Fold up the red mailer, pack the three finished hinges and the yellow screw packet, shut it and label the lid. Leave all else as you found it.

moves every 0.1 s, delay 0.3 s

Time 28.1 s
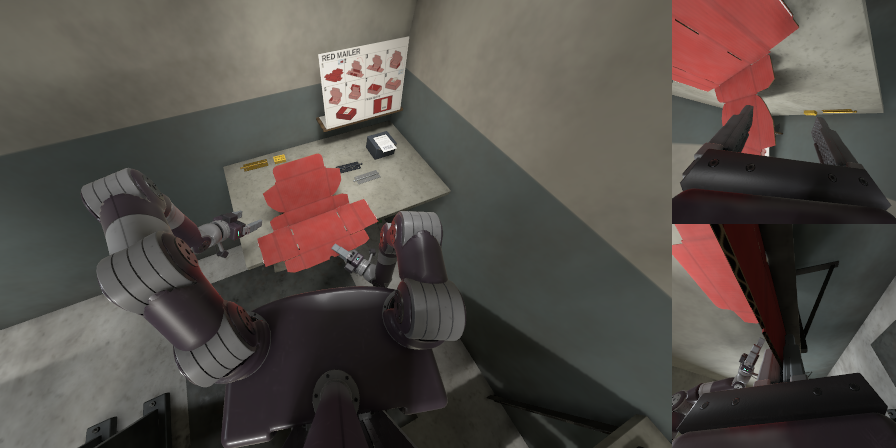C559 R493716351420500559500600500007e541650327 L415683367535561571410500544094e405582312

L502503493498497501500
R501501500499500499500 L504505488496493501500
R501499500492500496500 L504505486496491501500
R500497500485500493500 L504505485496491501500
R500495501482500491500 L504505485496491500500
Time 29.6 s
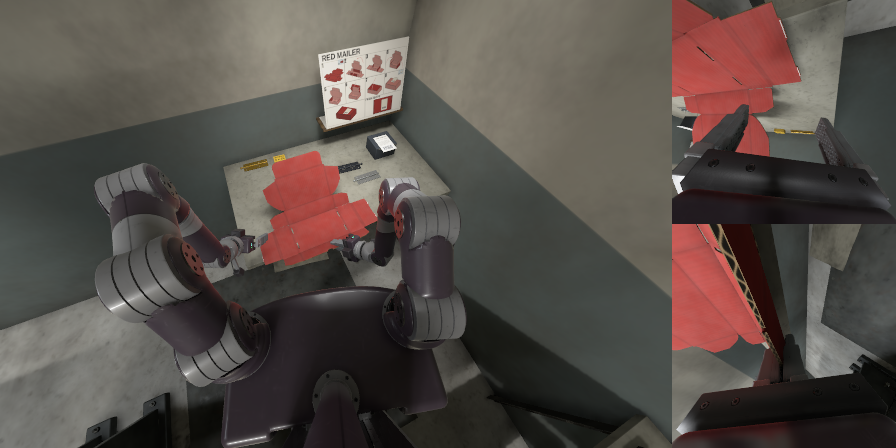C559 R492710353429558539527574438007e534609338 L417689350506575566400503506094e414578311

R489498508480500492500 L495505491496492501500
R489498509479500492500 L495506491495491501500
R489499509479500492500 L495506491495491501500
R489500510480500492500 L495505490496492501500
R489499510481500493500 L495505490496492501500
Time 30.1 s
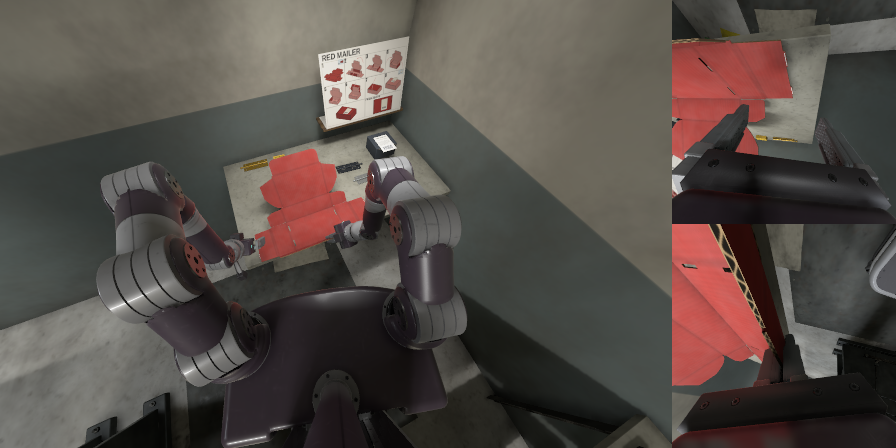C559 R487708358441580511536538414007e525596339 L414692345494581558401501488094e417577311

R489499509481500493500 L497503494
R490501508482501493500 L500501498499498500500
R495503504488500495500
R499504500
R500504498
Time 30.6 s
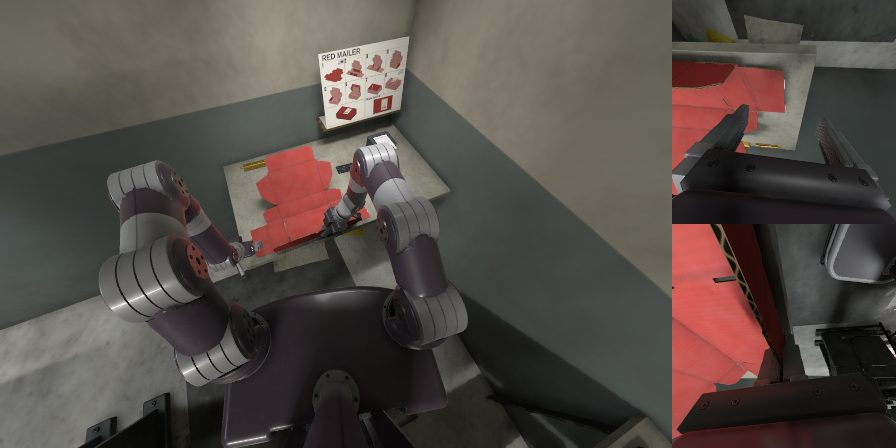C559 R481708363452587485538505408007e517595345 L412694342488584553402500478094e419577312

hold
R500502498
hold
hold
R501501498
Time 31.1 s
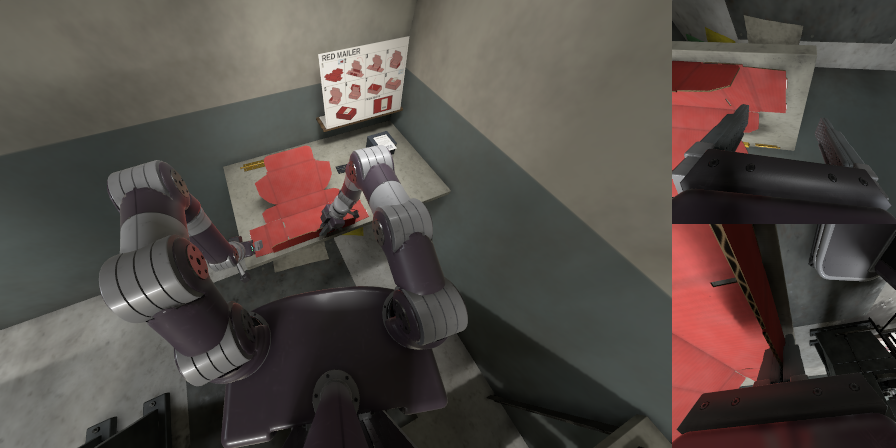C559 R481709363454587482538501408007e516597346 L412694342488584553402500478094e419577312

hold
R500502498
R500503498 L500501499
R501501499500500500500
hold
R500501499499500500500 L501500500
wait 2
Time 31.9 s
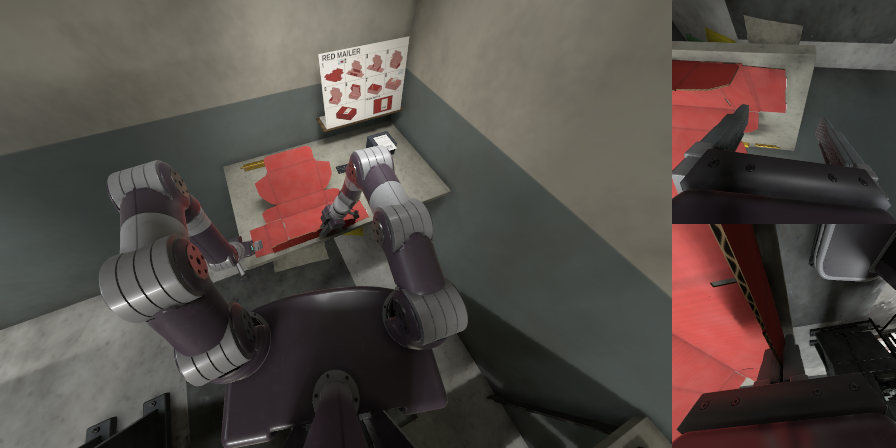C559 R481709363454587482538501408007e517597346 L412694342488584553402500478094e419577312

hold
L501501499
R501500498499501501500 B500499501
R501500497 L501501499500501500500 B501498503
R502501496499501500500 B502497505
R502501496499501500500 L501500500500501500500 B503495507
R502501495499502501500 L501500500500502500500 B504493510
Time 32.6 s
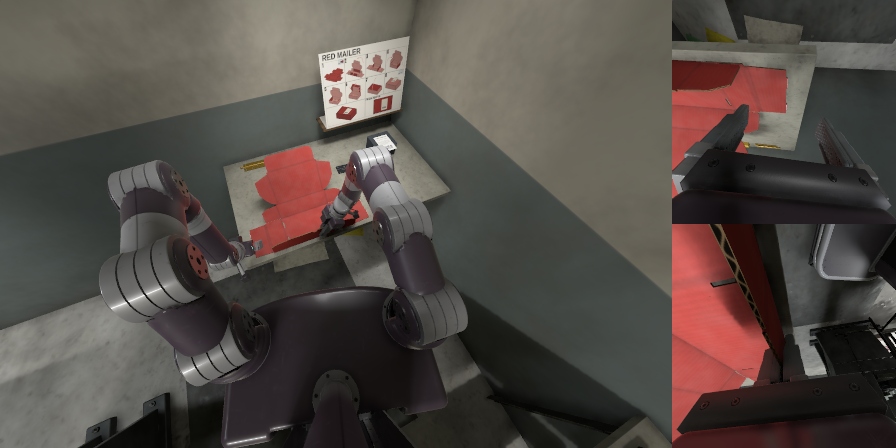C559 R481709363454587482538501407007e517597346 L413694342488584553402500478094e419577312

R503501493499502501500 L501500500500503500500 B505492512
R504501492499503500500 L502501501500503500500 B506490514
R503501492499503500500 L501501501500503500500 B507489516
R503502492499503501500 L501500500500503500500 B507488517
R503501491499503501500 L502500500500504500500 B508488518
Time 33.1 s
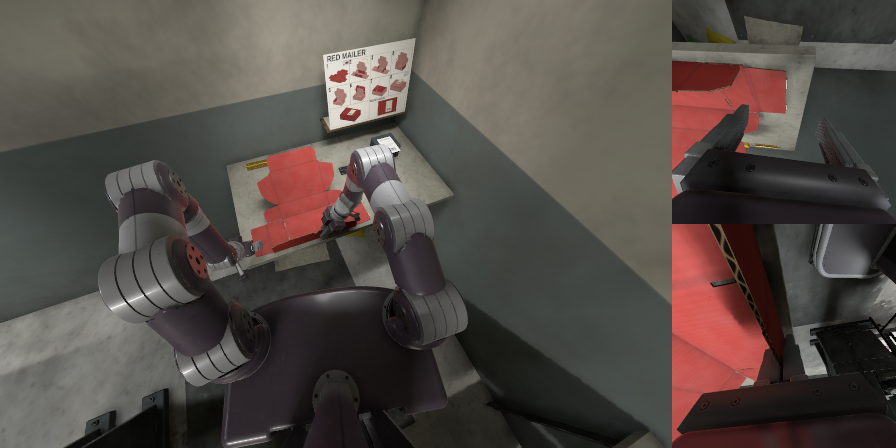C559 R482709361453587484534501406007e517596346 L413694343491584553402500482094e418577312

R503501490499504501500 L502501500501504500500 B508487519
R503501490499504500500 L501501501500504500500 B508487519
R503501490499504500500 L502501500500504500500 B508486520
R503501489499504501500 L502500500500504500500 B509486520
R503501490499503501500 L502500500500504500500 B509486520
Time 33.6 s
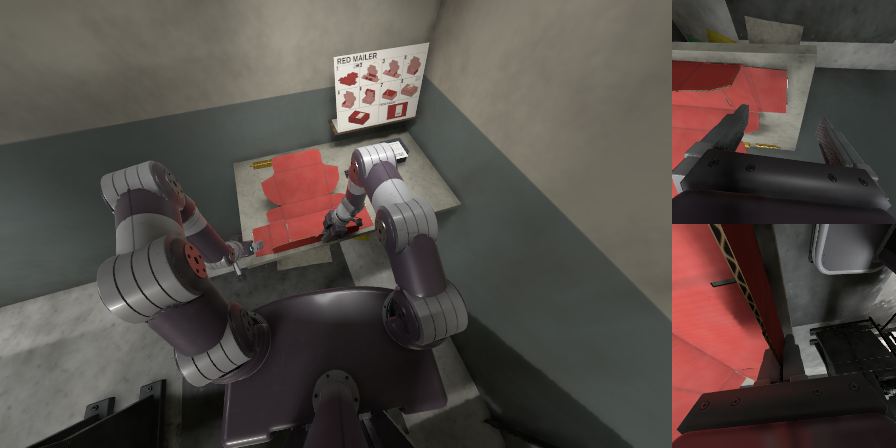C559 R483709356452587487527501404007e517594345 L413694343494584554401500489094e416577311

R503501490499503500500 L501501500500503500500 B508487519
R502501491499504500500 L501501500500503500500 B508488519
R502501490499503501500 L501500500501504500500 B507488518
R501501491499503501500 L501500501501504500500 B507489516
R501502492499502501500 L501500501500503500500 B506490514
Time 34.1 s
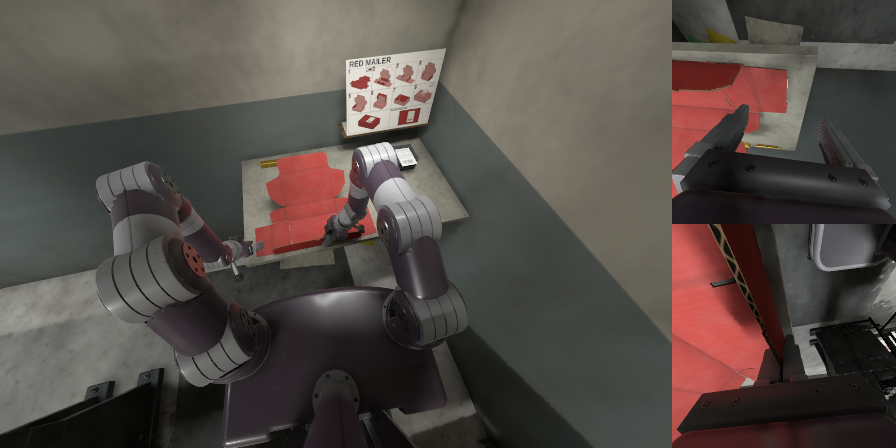C559 R484709352452587491520501402007e517592343 L413694344498584554400500496094e415577310

R501501493499502501500 L501501500500502500500 B505491512
R501501494499502500500 L501501500500502500500 B504493511
R501501495 B504495509
R500501496500501501500 L500501499500501500500 B503496506
R500501497 L500501499 B501497503
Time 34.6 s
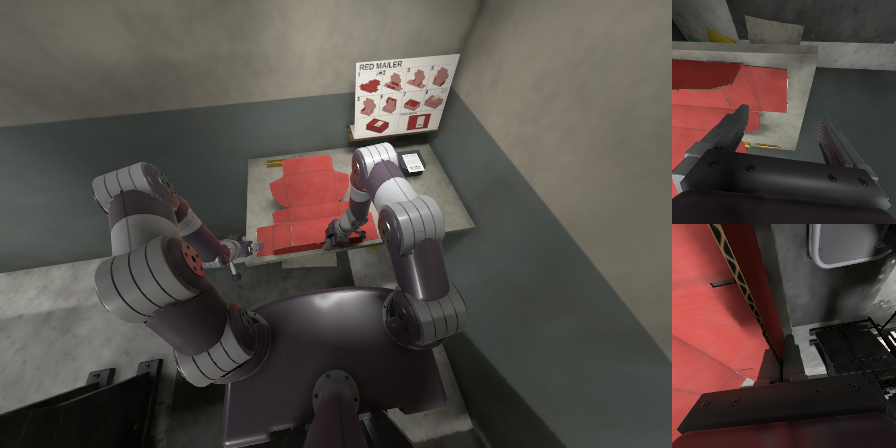C559 R485709348451587493515501401007e517592341 L414694344501584555400500502094e414577310

hold
hold
hold
hold
R500501499500500500500 L502516482498495500500
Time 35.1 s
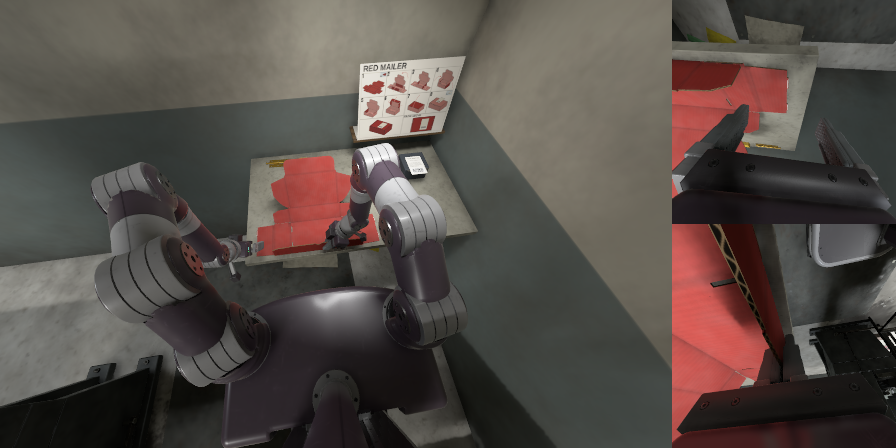C559 R485709347451587494514501401007e517592341 L414693344502584554400500503094e413577310

L505530466497490500500
L508531464497489500500
R501501499 L513525473497491500500
L523517489498494501500
L529508505
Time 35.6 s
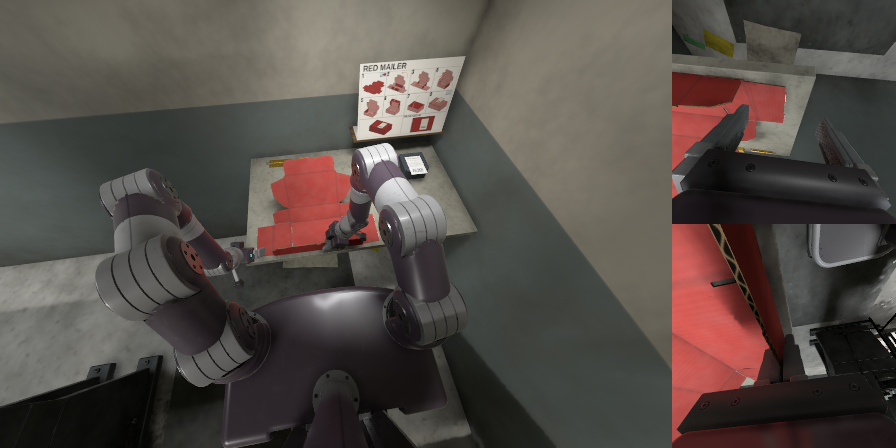C559 R485709347451587494514502401007e517592341 L415701336497585552400501494094e412586311

L522503518
L510501524
L502501528
L501501529
L506500528
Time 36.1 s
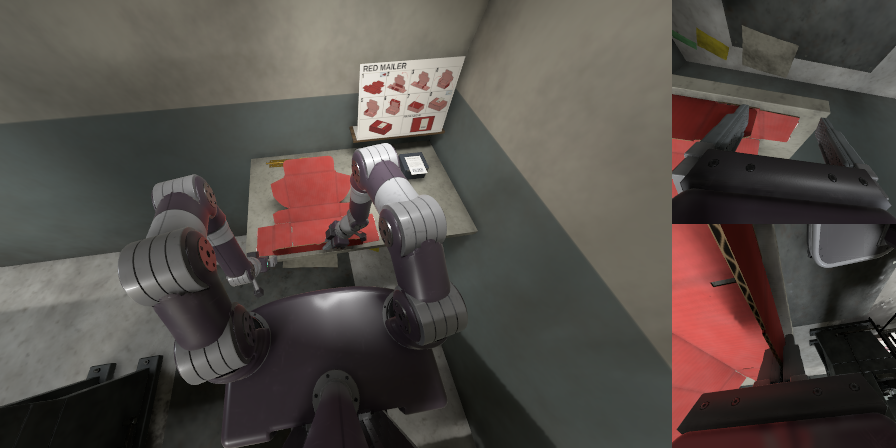C559 R485709347451587494514502401007e517592341 L425708336493586550401500487094e426590319

L513499525500500500500
L520498522499500500500
L524497519498500499500
L525497517498500499500
L525498514
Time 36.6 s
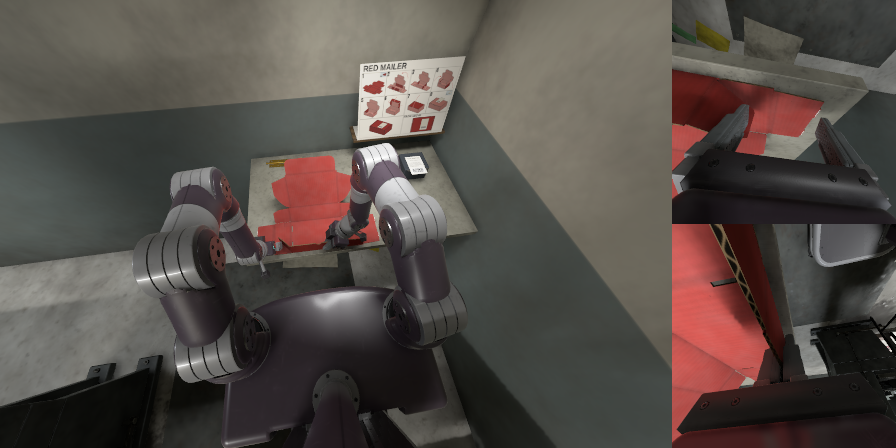C559 R485709348451587495513502401007e518592341 L431707352493587549401500487094e435589323

L527500505
L528501495
L525501485
L520501480
L512501486
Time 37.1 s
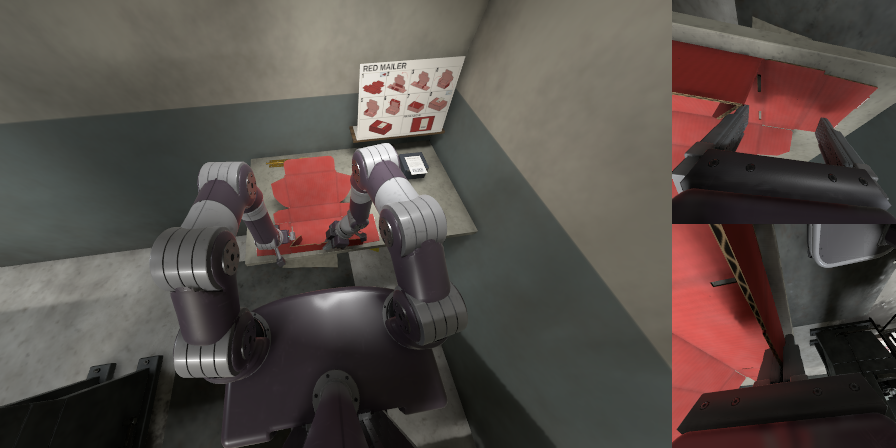C559 R485709347451587495514502401007e517592340 L443706357494588547401500487094e448587324

L503501496
L491502507
L482502516
L475501515
L471500507
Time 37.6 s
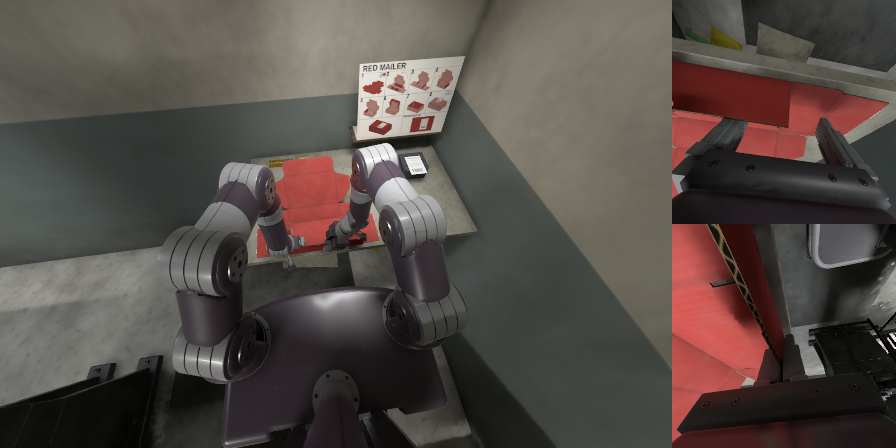C559 R485709347451587494515502401007e517592341 L450706353494588547401500487094e452587323

L471500496
L472500488501500501500
L476498488503503501500
L482495494504507500500
L490490502503513500500
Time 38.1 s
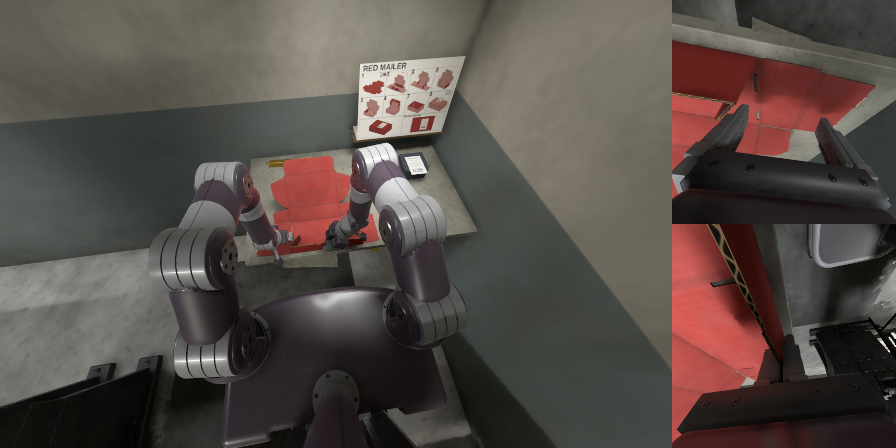C559 R485709347451587494514502401007e517592340 L436706356494588547401500487094e438587323

L497486509502518500500
L500485511502520500500
L501485511502520500500
L501484511502520499500
L501486510502518499500
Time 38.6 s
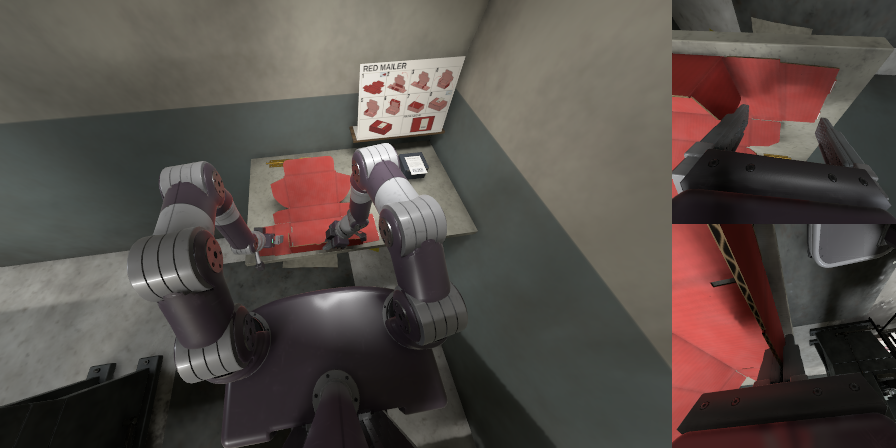C559 R485709347451587494514502401007e518592341 L429701357505586551400500510094e427583320

L501492505502511500500
L501497501501504500500
hold
hold
R500502499 L501502509501509496484
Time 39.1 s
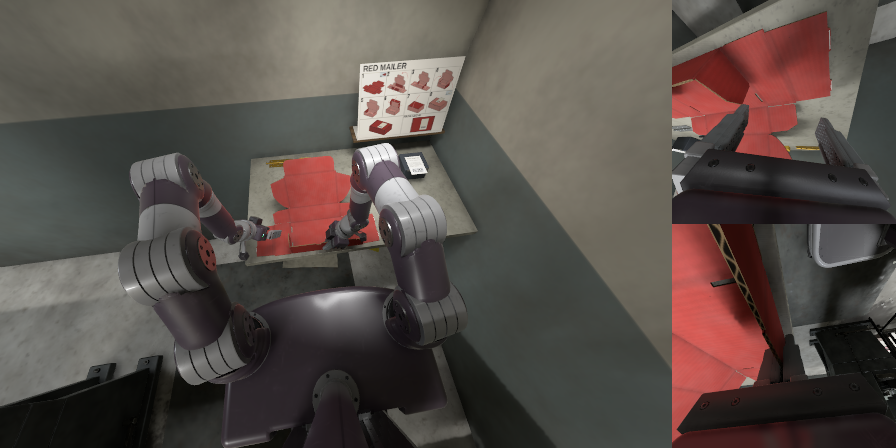C559 R486709347451587494514502401007e518592341 L429694361520584550408500538094e422579319

L500503517502518492500
R500502499 L498504519502522490500
L498503519502522490500
L499503517502522491500
L499503516502521491500
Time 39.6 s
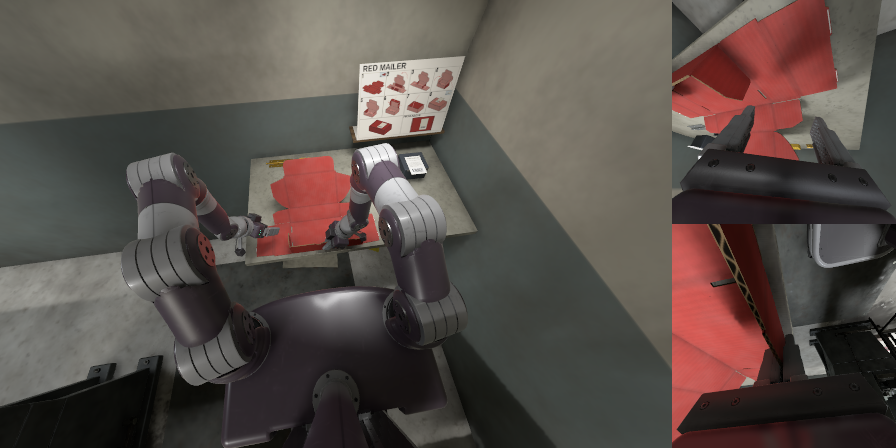C559 R485709347451587494514502401007e517592341 L429695366535581547416506554078e415583322

L498503516502521491500
L498503516502522491500
L500505516502522491500
L503508514502520491500
L510512510501512495500
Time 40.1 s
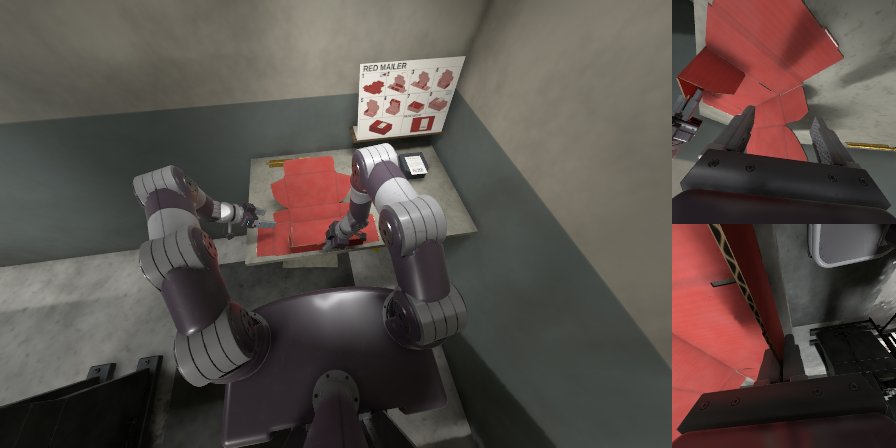C559 R486709347451587495514502401007e518592341 L428696376564571528446516583078e408600327

L516516506501504498500
L520519505
L521519504
L520518503
L518515502
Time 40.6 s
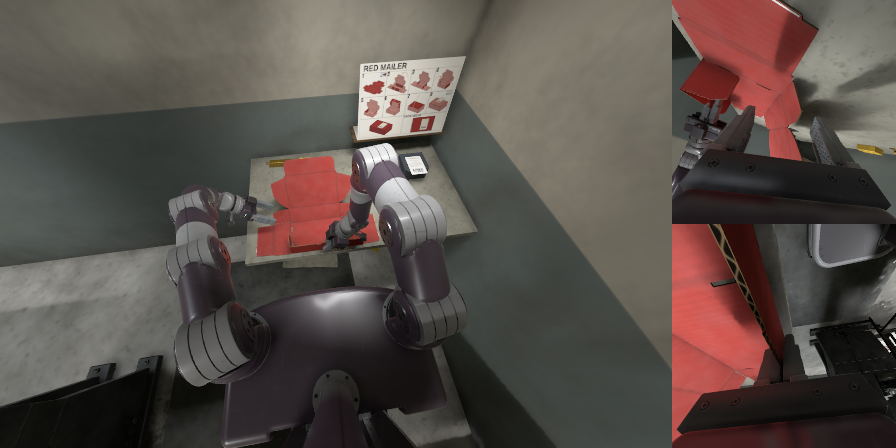C559 R486709347451587494514502401007e518592340 L432702382576564511470519593078e411621329

L511509501500500500500
L504503500
hold
L501501499
hold
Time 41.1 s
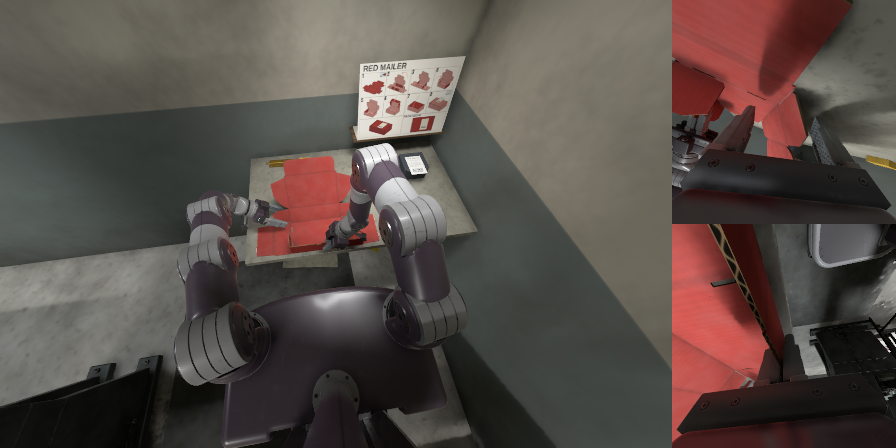C559 R485709347451587494514502401007e518592340 L440709384576564511470519593078e415626330

hold
L501500493500500500460
L502500488500500500460
L502500491500500500460
L501501496500500500460
L501501499500500500464
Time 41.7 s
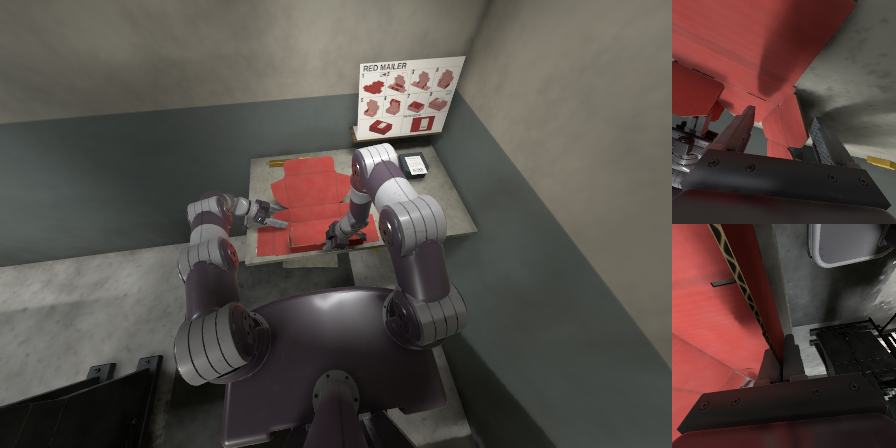C559 R485709347451587494514502401007e518592340 L441709381576564512470519593046e414623330

L501500499500499500500
L502499499500494501500
L502499498500487503500
L503499496500482504500
L504498495500479504500
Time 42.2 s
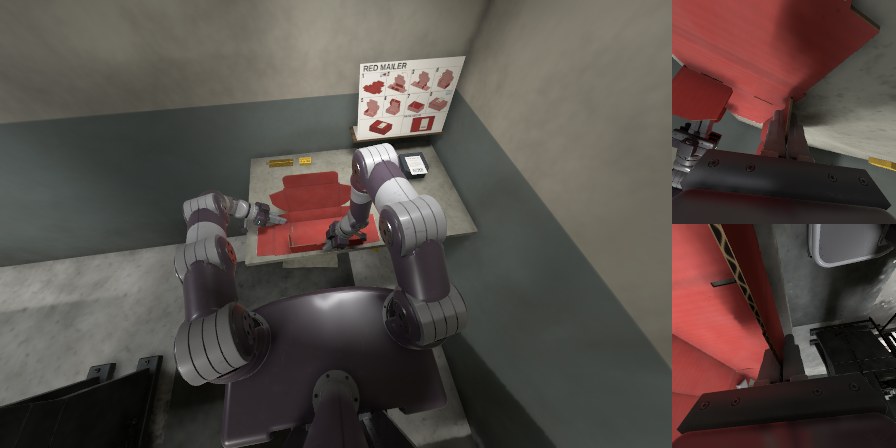C559 R486709347451587495514501401007e518592340 L441709380575564515466519592007e414620330

L504498495500478504500
L505499495500477504500
L505500495500476504500
L505500495499476505500
L505500496500477504500
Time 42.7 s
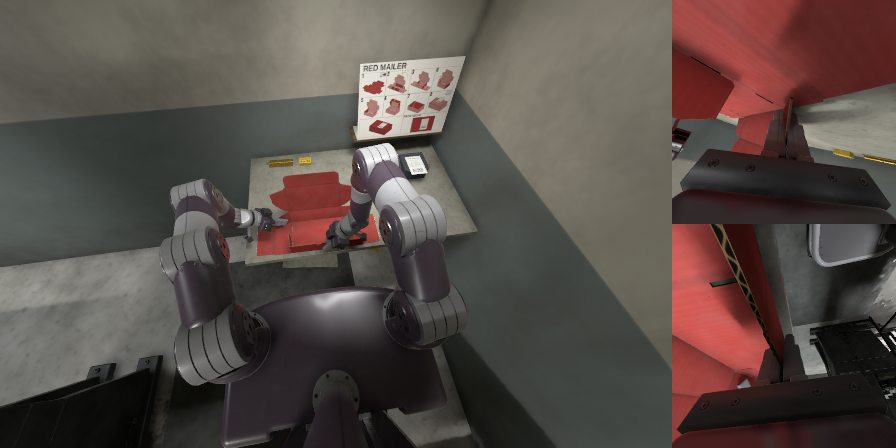C559 R486709347450587494513501401007e518592341 L442709379560569540434515574007e417605330

L506500497501477504500
L506500498500477504500
L506499498499478504500
L505500499500479504500
L505500499502480504500
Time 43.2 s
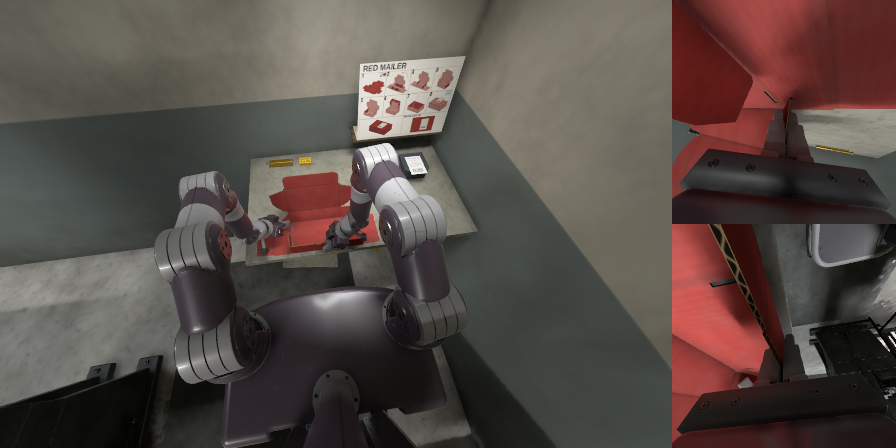C559 R486709347451587494514501401007e518592341 L444709377530572563407508536007e430600329

L505500500503482503500
L505501500504484503500
L504501500507487502500
L503502499509491502500
L502502499510495502500
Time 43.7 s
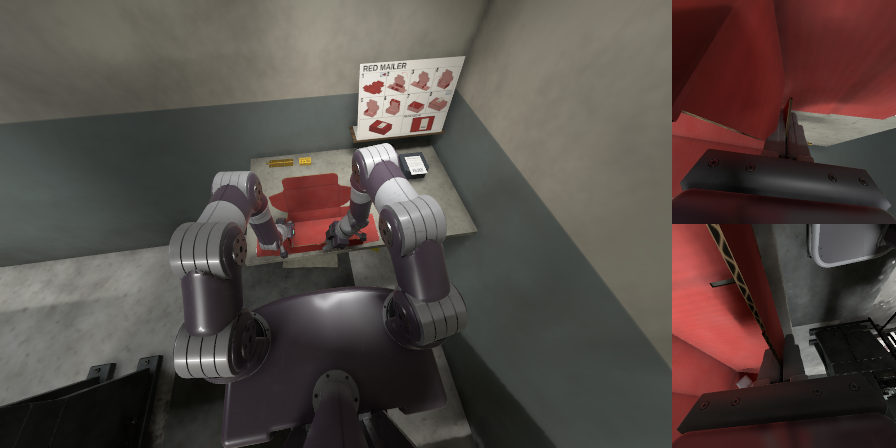C559 R485709347451587494514501401007e517592341 L446709376500571570400502498007e447600329

L501502499509498501500
L501503499508500501500
hold
hold
R500501499499500500540
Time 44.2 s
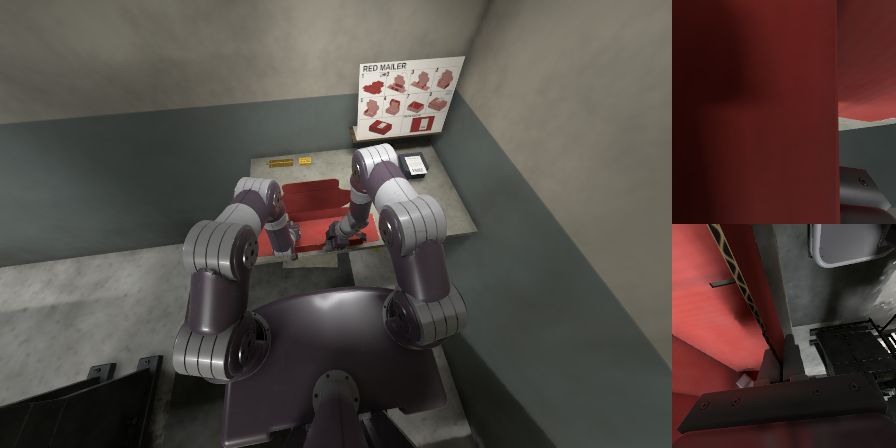C559 R485709348451587495514502401007e517592341 L447709376490563577401500487007e453604329

R500501499499500500540
R501500499499500500540
R502497500500500500540
R508487500500500500540
R514477501500501500516
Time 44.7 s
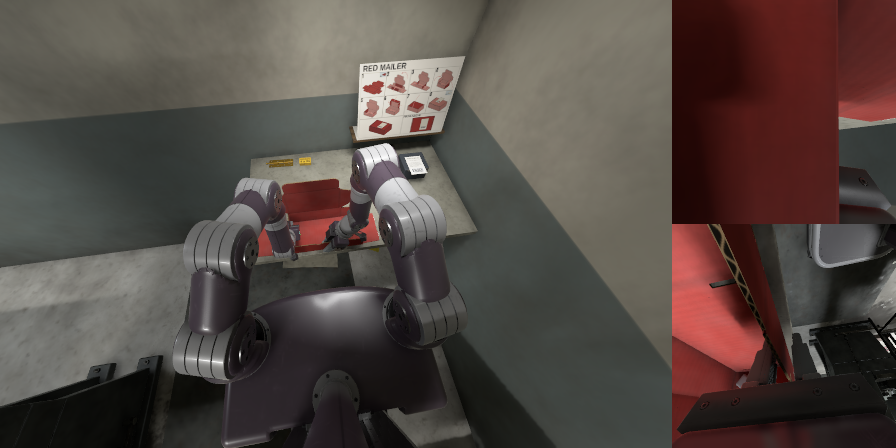C559 R486709347451587494514501401049e517592341 L447708375490563577401500487007e453604329

R516474502500502500500
R515478503499505499500
R516483505498513498500
R518487506498520497500
R518490506498523496500
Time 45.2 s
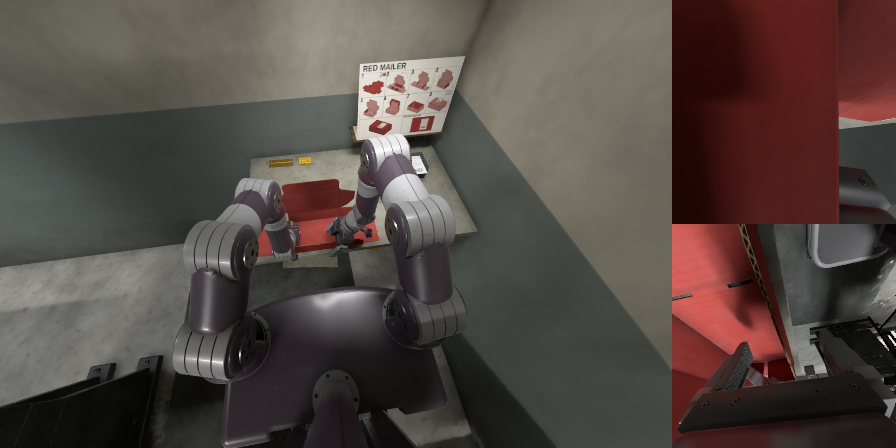C559 R492698349451587496510501401094e523581339 L447708375490563577401500487007e452604329

R517493507498524496500
R518494508497524496500
R520494509497524496500
R521495511498524496500
R521496513498523496500
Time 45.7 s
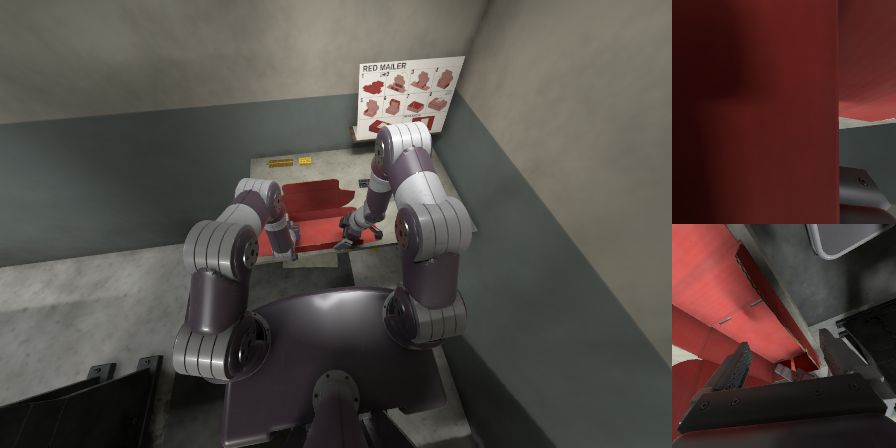C559 R501693352457590510472498404094e528574335 L447708376490563577401500487007e453604329

R520498516499522499500
R519500520501520503500
R524503530503519507500
R529504539504518509500
R531505543504517510500
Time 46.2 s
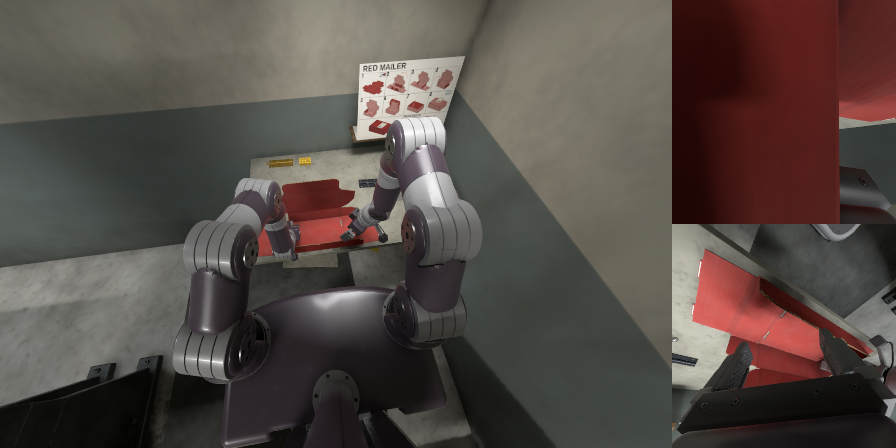C559 R512691360468592523434496425094e533571334 L447708376490563577401500487007e453604329

R530505545505516510500
R522506546505512507500
R514507548504508504500
R505508549503504502500
R499509548503501501500
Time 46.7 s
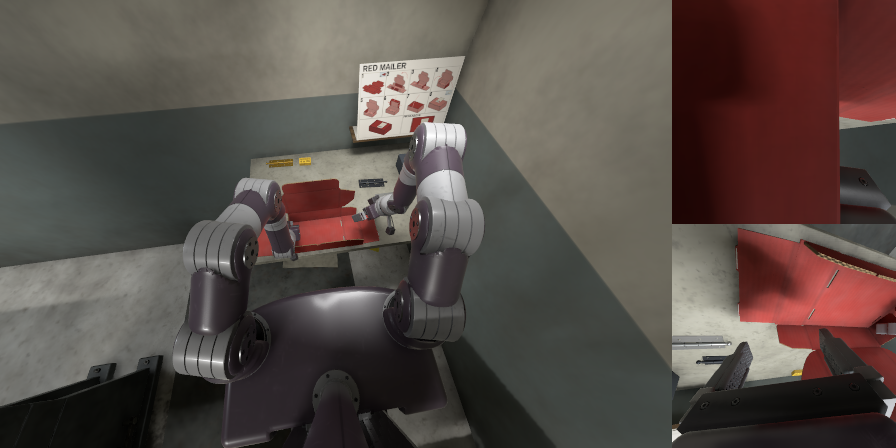C559 R527693382463584540415487449094e547580341 L447708375490563577401500487007e452604329

R496514538
R494520524502500500500
R493526511
R493529500
R497521488501503499500
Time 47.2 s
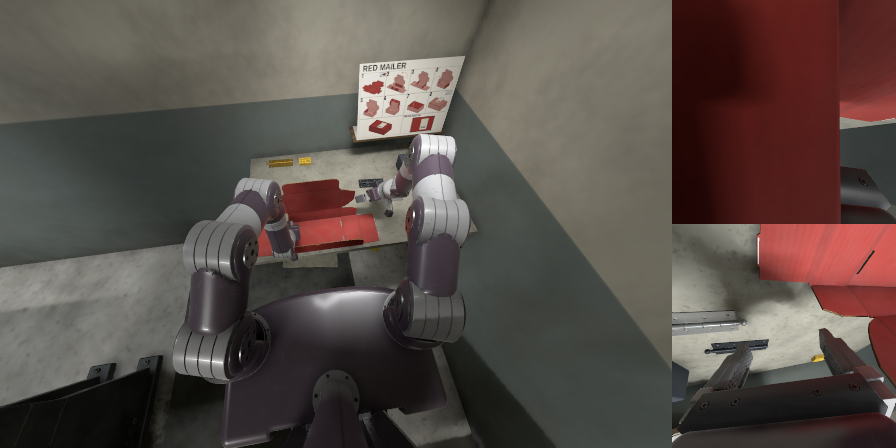C559 R528700406462581544413485452094e547594347 L447708375490563577401500487007e452604328

R502511478501506498500
R505504472500507497500
R505502470499508497500
R501502469499510496500
R496502469498512494500
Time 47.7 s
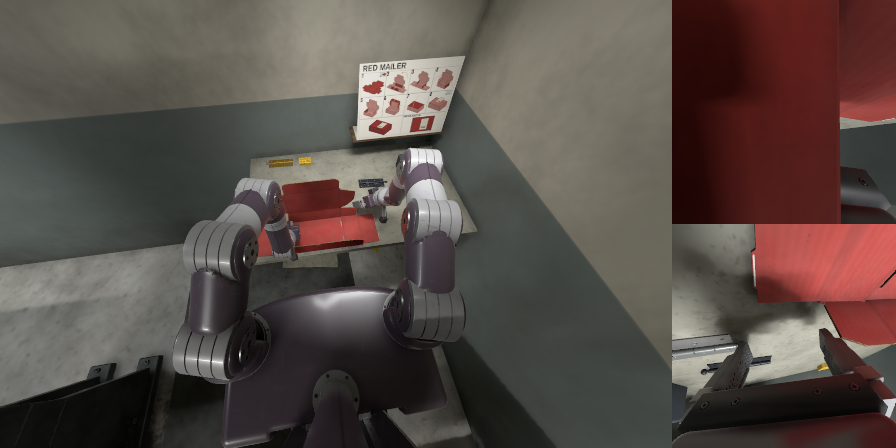C559 R528709401466581547410487458094e545599347 L447708375490563577401500487007e452604328

R491502471498512493500
R486502473498511493500
R481502476498510494500
R477502480498508496500
R473502486
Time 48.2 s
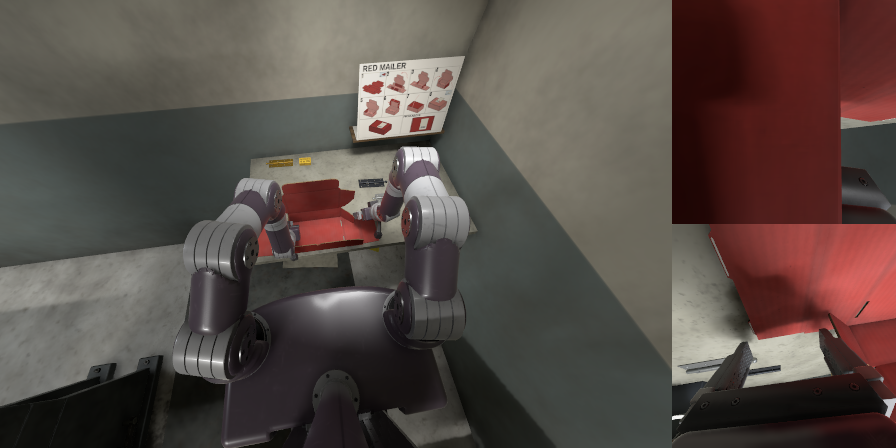C559 R527709385484585550403495477094e535594342 L447708375490563577401500487007e452604329

R470502491499501499500
R469502497
R469501503
R472501511
R477501516
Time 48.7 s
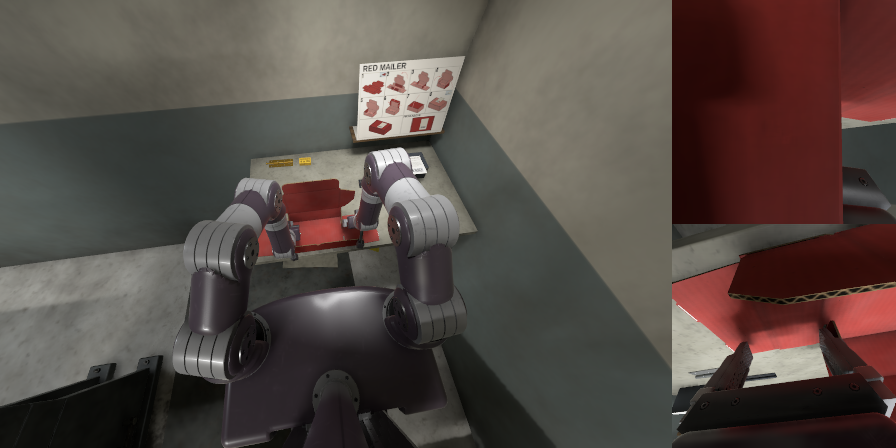C559 R513710378494587549401500487094e519593338 L447708375490563577401500487007e453604329

R487500511
R495500504
hold
hold
hold
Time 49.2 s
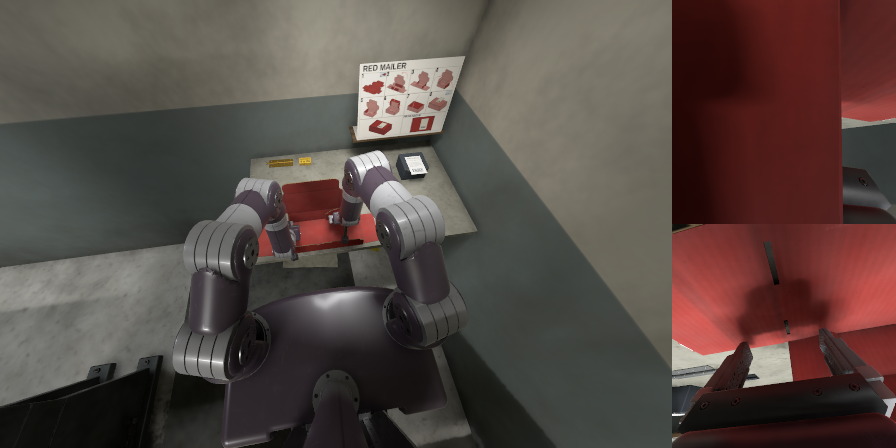C559 R503710383494587549401500486094e513594338 L447708375489563577401500486007e453604328

hold
hold
R500500500
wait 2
R500501500
hold
R507501496
R520500490
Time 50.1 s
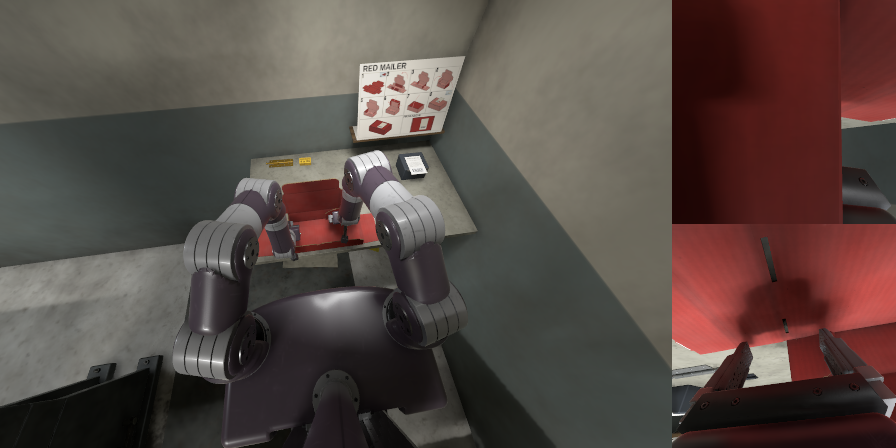C559 R503710383493587549401500486094e513594338 L447708375489563577401500486007e453604329

R531500489
R535500495
R537499500
R538496502
R542495497
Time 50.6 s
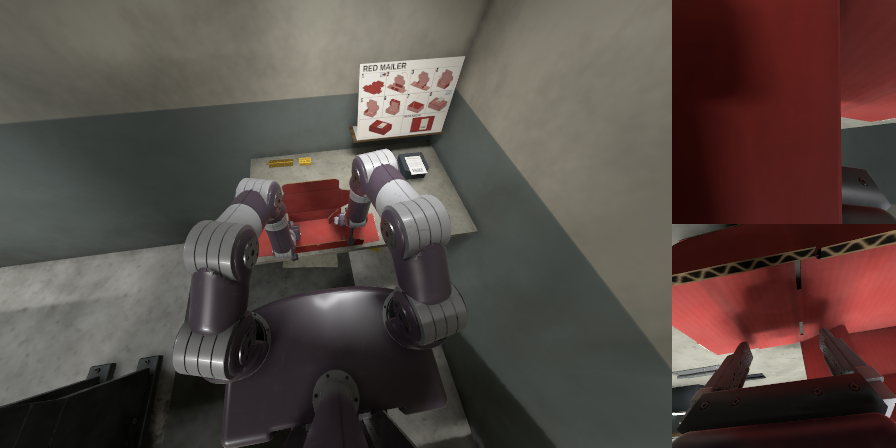C559 R513710380493587549401500486094e522593339 L447708375490563577401500487007e453604329

R547494489
R544495479
R533497469
R522500459
R514502451500500499500
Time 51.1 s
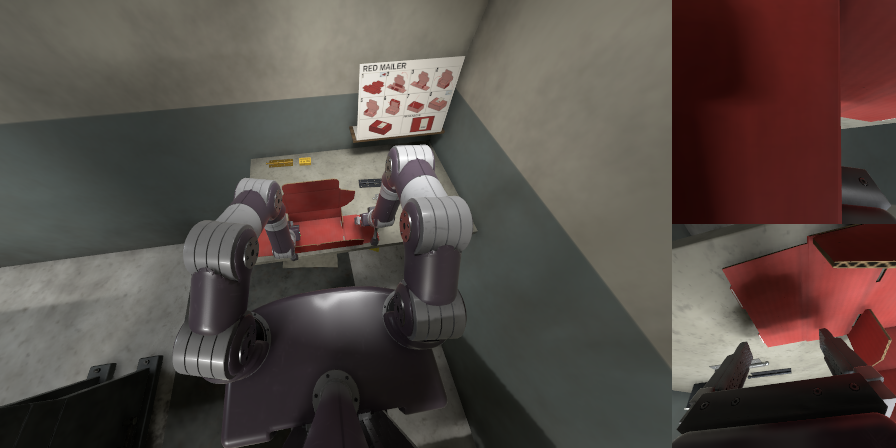C559 R535707377492587549401499486094e541589339 L447708375490563577401500487007e452604329

R507502450
R501503456
R489504469
R474504486
R470503504
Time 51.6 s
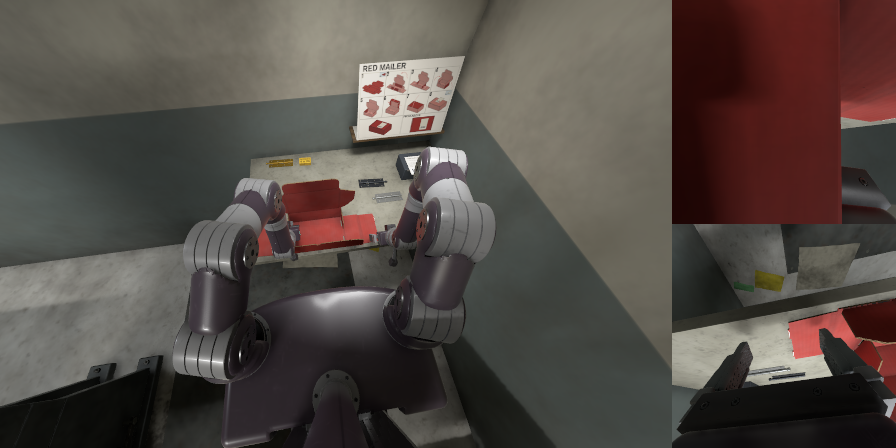C559 R544706354493587549401500486094e551589334 L447708376490563577401500487007e452604329

R478502516
R487501524
R492500528
R489500527
R483500523
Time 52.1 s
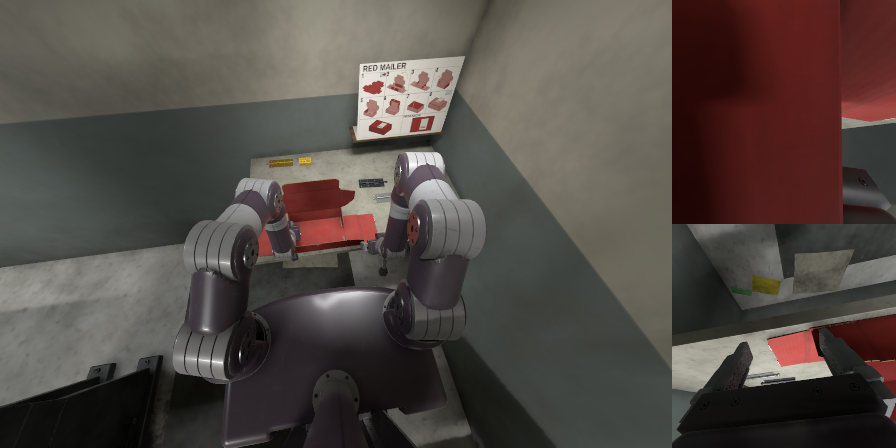C559 R534708353493587549401500486094e537590336 L447708375489563577401500487007e453604329

R477499519
R473497514499500500500
R471497511498500500500
R470498509498500500500
R471500503
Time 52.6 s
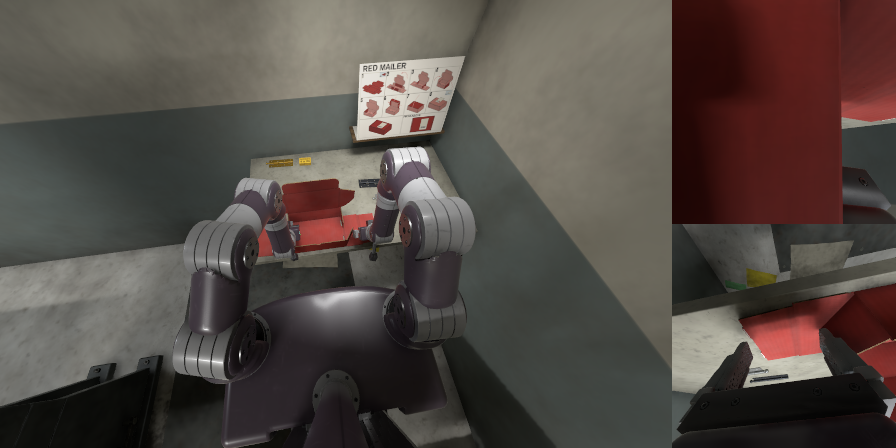C559 R525707366493587549401501486094e528589336 L447708375489563577401500486007e453604329

R472500493
R476500483500500501500
R481501476
R489502478
R495501489
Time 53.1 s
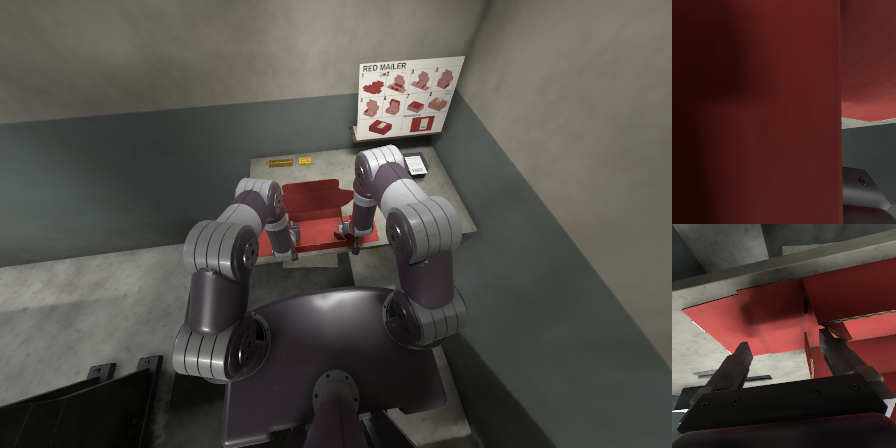C559 R510706367494588547401501486094e515588333 L447708375489563577401500487007e453604329

R502501503
R508501517
R515501521
R520500519
R524501510
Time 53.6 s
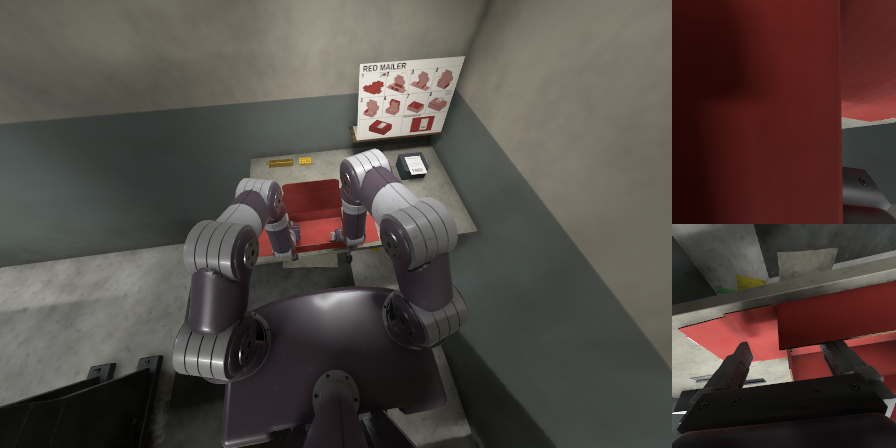C559 R507706363493588547401500486094e513588332 L447708376490563577401500487007e453604329

R526501501
R528500496501500500500
R530500494503500500500
R523501495503500500500
R511501498
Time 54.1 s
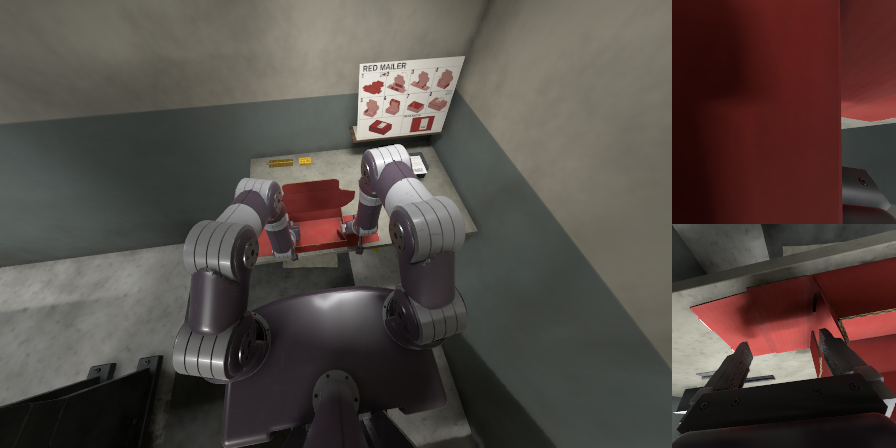C559 R519706369493588547401499486094e526588336 L447708375490563577401500487007e453604329

hold
hold
hold
hold
R517495502502499502471 L499504499505500496500
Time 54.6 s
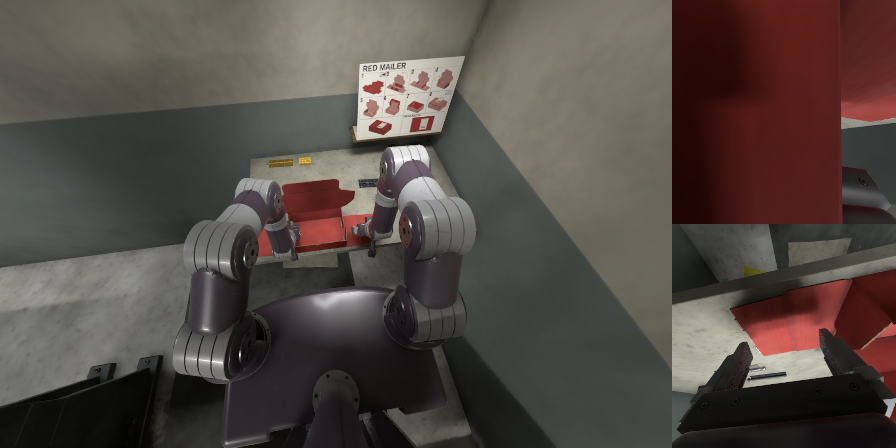C559 R526706367492587549401499485094e531588336 L447708375490563577401500487007e453604329

R535489505504498504500 L498504498506500492500
R543487506504497506500 L499503498506500491500
R542487507504497506500 L498504499506500491500
R537490509504497506500 L498504499506500490500
R529495511504496506500 L498504499505500490500
